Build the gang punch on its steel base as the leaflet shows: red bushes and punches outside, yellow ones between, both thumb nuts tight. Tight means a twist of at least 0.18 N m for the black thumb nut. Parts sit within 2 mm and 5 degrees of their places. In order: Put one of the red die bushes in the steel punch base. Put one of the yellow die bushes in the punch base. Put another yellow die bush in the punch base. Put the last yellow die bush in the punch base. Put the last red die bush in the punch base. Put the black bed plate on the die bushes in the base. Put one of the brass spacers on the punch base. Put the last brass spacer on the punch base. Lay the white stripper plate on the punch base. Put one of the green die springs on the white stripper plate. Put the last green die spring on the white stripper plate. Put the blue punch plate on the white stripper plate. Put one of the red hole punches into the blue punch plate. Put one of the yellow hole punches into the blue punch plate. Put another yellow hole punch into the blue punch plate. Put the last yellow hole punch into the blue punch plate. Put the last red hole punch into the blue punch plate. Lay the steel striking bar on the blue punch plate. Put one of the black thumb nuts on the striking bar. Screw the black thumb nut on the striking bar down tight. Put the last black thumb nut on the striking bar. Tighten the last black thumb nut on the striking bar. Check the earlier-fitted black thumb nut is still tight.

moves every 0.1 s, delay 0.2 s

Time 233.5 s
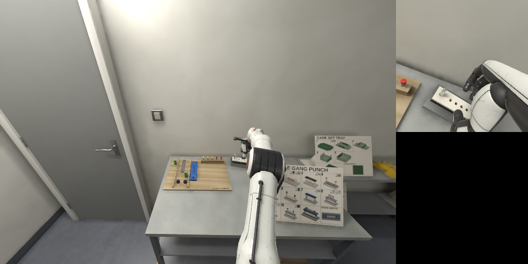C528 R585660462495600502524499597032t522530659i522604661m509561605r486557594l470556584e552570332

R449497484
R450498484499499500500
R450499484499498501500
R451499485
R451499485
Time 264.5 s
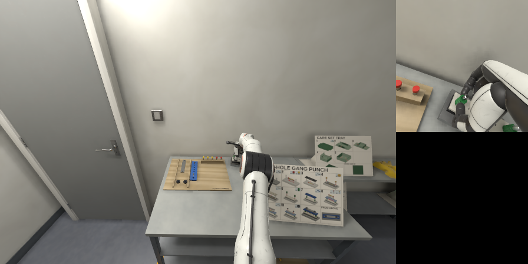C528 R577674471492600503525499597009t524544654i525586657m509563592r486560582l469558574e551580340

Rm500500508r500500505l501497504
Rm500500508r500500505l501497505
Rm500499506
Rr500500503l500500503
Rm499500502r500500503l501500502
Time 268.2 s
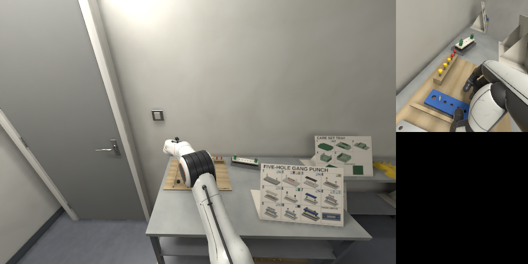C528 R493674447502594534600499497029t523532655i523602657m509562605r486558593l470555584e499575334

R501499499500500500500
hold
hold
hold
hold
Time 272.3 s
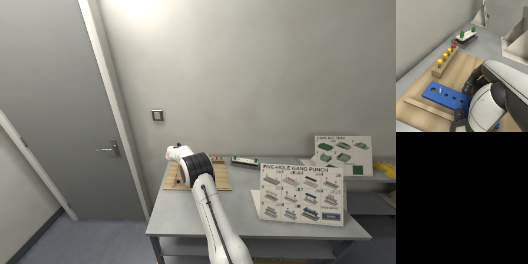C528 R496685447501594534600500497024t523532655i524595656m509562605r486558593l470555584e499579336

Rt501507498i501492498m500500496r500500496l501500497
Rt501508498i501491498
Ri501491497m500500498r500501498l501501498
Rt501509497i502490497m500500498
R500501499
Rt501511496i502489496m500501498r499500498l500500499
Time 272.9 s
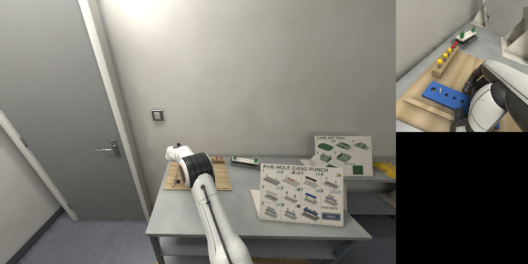C528 R496685447501594534600500497024t523533655i524595657m509562599r486558588l470557579e499579336

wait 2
Rt500512496i501488495m500500499r500501499l500500499
R501499500
R501497500t501514496i502486495m500500498r500501498l501500498
R501494499
R500489499t501513496i502487495m500500497r500501497l501501497
R500485499t501516495i503485494m500501496r500501497
R501481499t501517494i503484493r500501497l500501498
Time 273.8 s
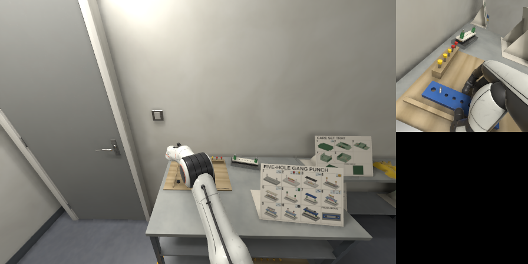C528 R496684447501594533600500497025t523533656i524594657m509563595r486559584l470557576e499579336

R501479500
R501481500t502518494i503483492
R501486499
Rt502519493i503482491
R500496499
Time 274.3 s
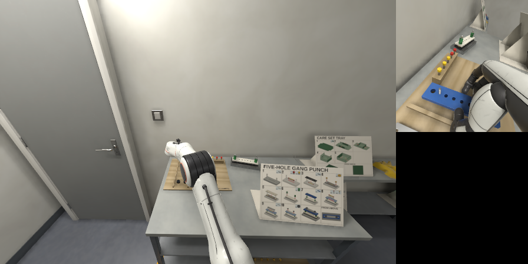C528 R496675447501594534600500497025t523533656i525594657m509564591r486560581l469559574e500575334

hold
Rt502521493i503480491
R502497499
R506490500500499500500t502522492i503479490m500500499r499501499l500500499
R513482502500496500500
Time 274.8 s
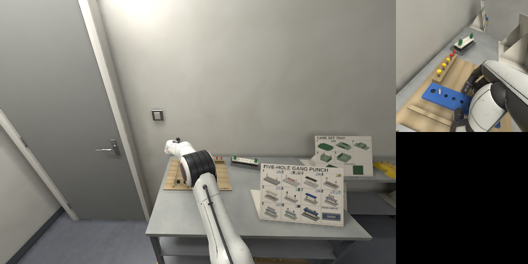C528 R496673447501594534600499497025t523533656i524594657m509564591r486560581l469559574e500575333

R527478504501490501500
R540480506501486501500
R547483507500484501500
R547486507500483501500
R548488507501483501500
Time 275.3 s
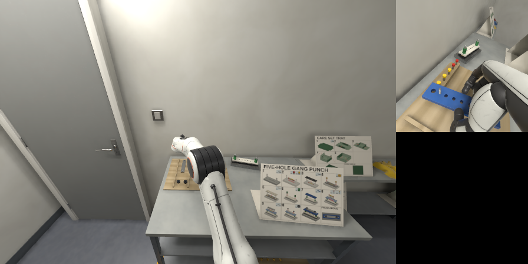C528 R506666449496594534599500511025t523533656i524594657m509564590r485561580l469559573e508566329

R548490508501483500500
R548491508501483500500
R547491508502483501500
R548491508502483501500
R546492508501483501500
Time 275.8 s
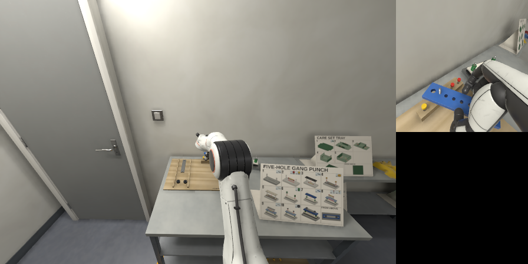C528 R531661454484594531590501543025t523533656i524594657m509564590r485561580l469559573e523557322

R541492507501485500500
R535493506502488500500
R531493505502490500500
R530494505501490500500t502523491i504479489m500500499r500501499l501501499
R529495505501490501500
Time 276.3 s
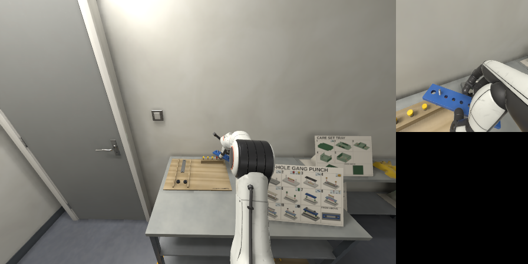C528 R553658458474593526574502568025t523533656i524594657m509564590r485561580l469559573e536556322

R528495505501490501500
R530495506501489501500
R532495506501488501500
R533495506502488501500
R537495507502486501500
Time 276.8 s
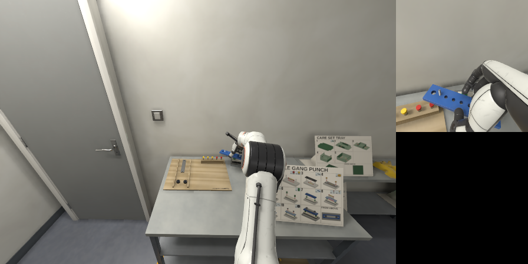C528 R569656461469593520559502581025t523533656i524594657m509564589r486561579l469560572e546561325

R542496508502484501500
R542499509502485501500
R537503508501487501500
R526508505501491501500
R513512501501496501500
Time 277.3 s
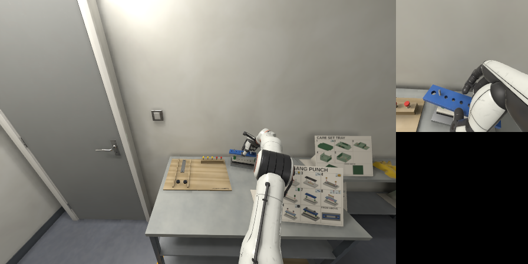C528 R589655465464593512534501594025t523533656i524594657m509564589r486561579l469560572e561576333

R503509500
R500503499501500500500
hold
hold
hold
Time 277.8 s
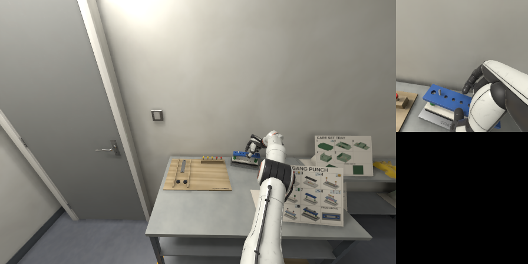C528 R597661466462592509525501597025t523533656i524594657m509564589r486561579l469560572e567588337

hold
hold
R498497499
hold
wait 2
R500498498502499505500
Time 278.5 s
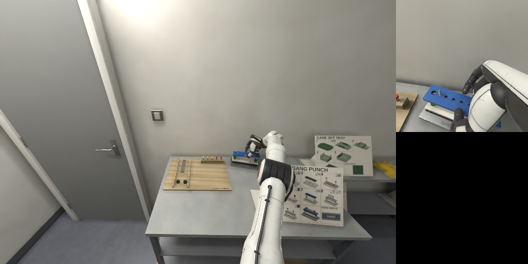C528 R596660467462592509525501597025t523533656i524594657m509564589r486561579l469560572e567587337

R501498499503497509500
R502500499502498507500
R500502499
R499501498500500501500
R499500498
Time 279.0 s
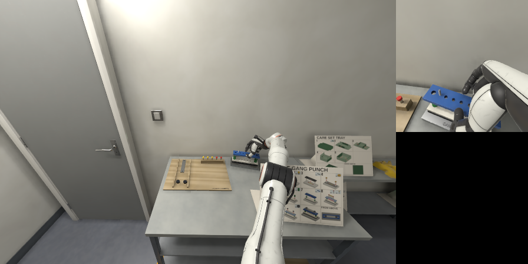C528 R596661467454588511522500597025t523533656i524594657m509564589r486561579l469560572e570592338

R500500499
R499500500
R499499499
R498499498
R499500497
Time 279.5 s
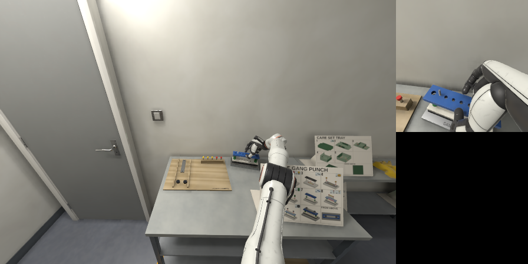C528 R596662467453588510522500597025t523533656i524594657m509564589r486561579l469560572e571593338

R500499497
R501500498
R501499499
R499499500
R499499500
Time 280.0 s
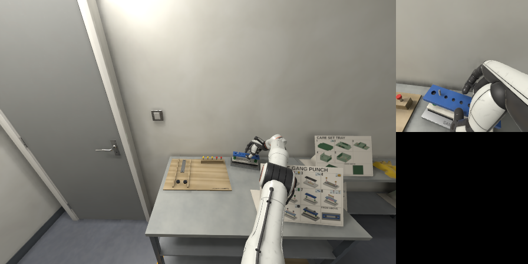C528 R597663466453588510522500597025t523533656i524594657m509564589r486561579l469560572e571593338

R499499499
R499499498
R499499498
hold
hold
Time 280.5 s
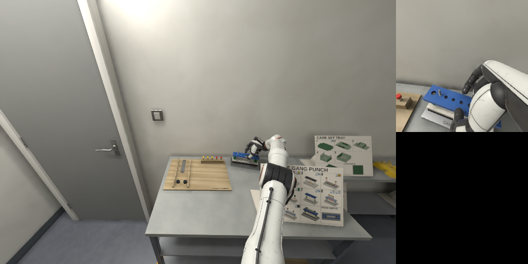C528 R596664466453588510522500597025t523533656i524594657m509564589r486561579l469560572e571593338

R500500499
R500503499499499501500
R499504499
R499503499500500500500
R499499499
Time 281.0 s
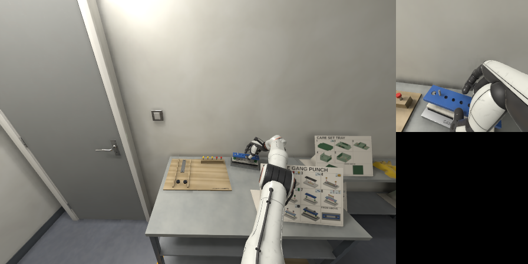C528 R596665467453588509522502598025t523532656i524594657m509564589r486561579l469560572e571595339

hold
hold
R500499498t500517494i503483492
Rt500506499i501494498
R499498499t500499500i500501500
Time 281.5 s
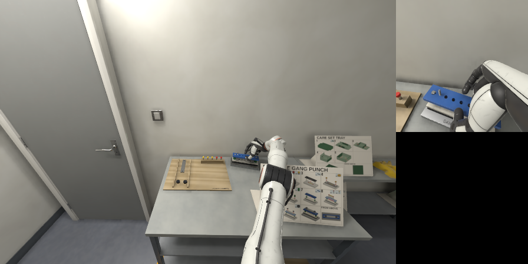C528 R596666467453588509522501598025t524532656i524594657m509564589r486561579l469560572e571595339

R499498499i500502500
Rt500497500i499504501
Rt499494505i499509502m500498507r500497504l501498505
Rt498496505i498509504m500499508r500498505l500498504
Rt499500502i499506503m500500509r500497509l501497508
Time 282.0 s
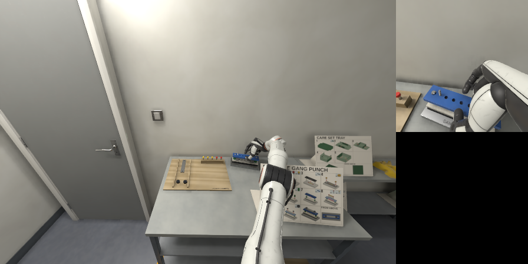C528 R596666467453588509522501598028t523530656i524596658m509563589r486561580l469559572e571595339

Rm500500509r500499506l500499505
Rr500500506l500500504
Rm500500504r500500505l501500502
Rr500500506l501500502
Rm500500501r500500506l501500502
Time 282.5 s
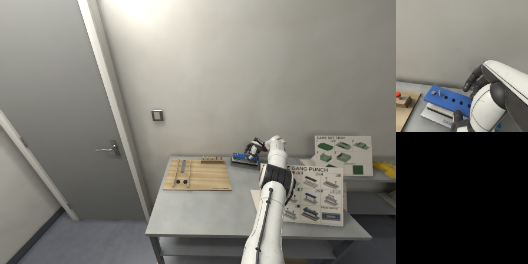C528 R596666467453588509522501598032t522529660i522604661m509562604r486558590l469557581e571595339

Rr500499506l500500502
R500496498
R498490498l501499501
R491483499500499498500
R481478500500498495500r500500498
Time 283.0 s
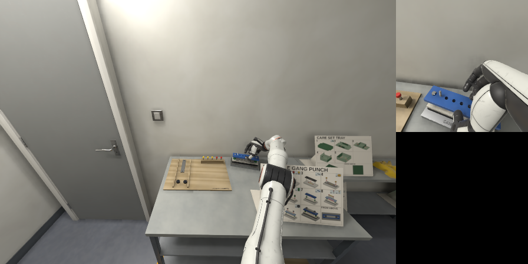C528 R596665467453588509522501598032t522529660i522604661m509562605r486557597l469556584e571595339

R465481502499496490500r500500497
R452489503498494486500
R445496503498493484500r500501498
R446498503499494484500
R448500503499494484500
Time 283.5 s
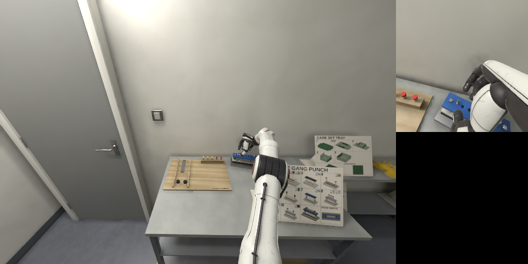C528 R580658468468594505515500599032t522529660i522604661m509562605r486557595l470555585e561583338

R447503503498493484500
R450510503498494485500
R457516502499495487500
R472520501499496492500
R489519500500498497500
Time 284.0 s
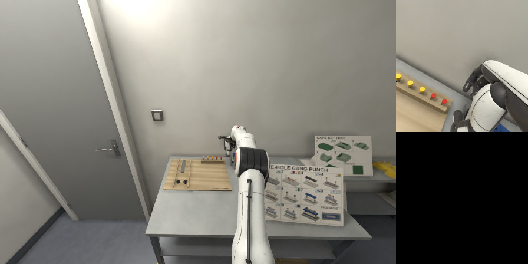C528 R554661470496600500504500600032t522529660i522604661m509562605r486557594l470555585e544573337

R499513499
hold
hold
hold
hold
R501499499
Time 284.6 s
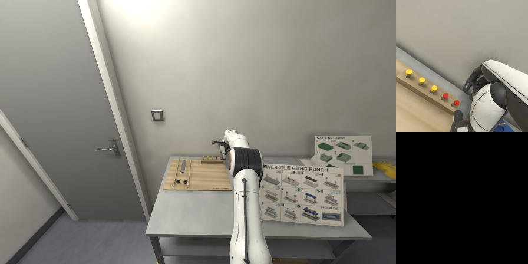C528 R550668470500600500501500600032t522529660i522604661m509562605r486557594l470555585e539574339

hold
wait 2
R500502499t501505495i501494495
R500505499t502511495i502489495
R500506498t502511496i502489497
R500505498i501494500
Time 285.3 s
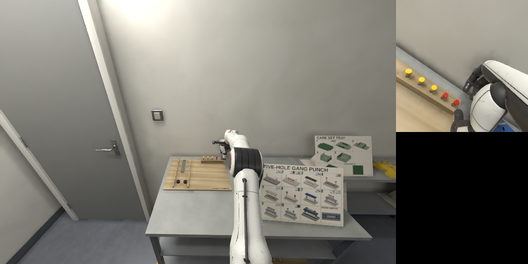C528 R550669470500600500501500600027t523533657i523600658m509562605r486557594l470555585e540574339

R500507499i500497500
R500509499t500498500i500499500
R500508499t500502499i500496498m500500499r500500498l500500499
R500505499t500500501i500499500m500500501r500500499l500500501
R499504499t500503499i500497499m499500500l500501500
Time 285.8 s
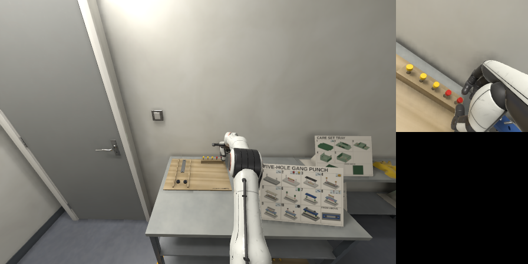C528 R550674470500600500501500600015t524541654i525591657m509562605r486557594l470555585e540576340

R499503499t501507498i501493498m500500496r500500497l500501497
R500501499t500501500i500501500m500500501r500500501l501500500
R500500499m500500502l500499501
hold
hold
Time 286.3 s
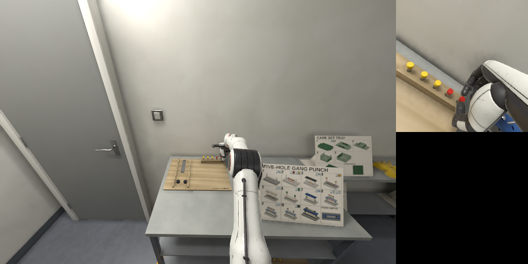C528 R550676470500600500501500600008t525545654i525588656m509561604r486557593l470556584e540577340

hold
Rt500506500i500496500
hold
Ri500496500
Rt500502500i500495500
hold
Rt500502500i501495500
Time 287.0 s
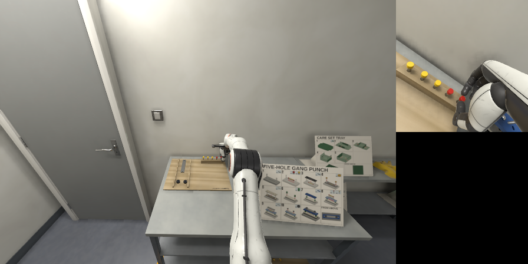C528 R550676470500600500501500600004t524549654i525587656m509561605r486557594l469555584e540577340

Rt500503500i501495500
Rt500499500i500499500
Rt500501499i500499499m500500499r500500498l501500499
Rt500502498i500497498m500500495r500500496l501501496
Ri500497498r500500496
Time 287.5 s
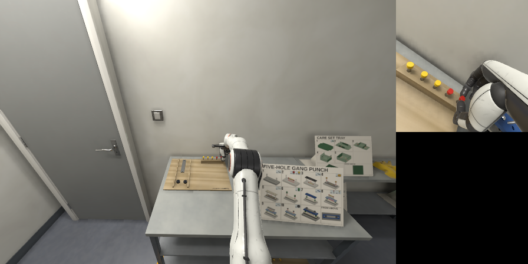C528 R550676470500600500501500600001t524550655i526582657m509562605r486557594l469555584e540577340

Rt501504499i501496499m500500495r500500496l501501496
Rm500500496r500500496l501501497
Rm500500496r499500496l500501497
Rm500500496r499501496l500501497
R500497498i500497498m500500496r500501496l500501497
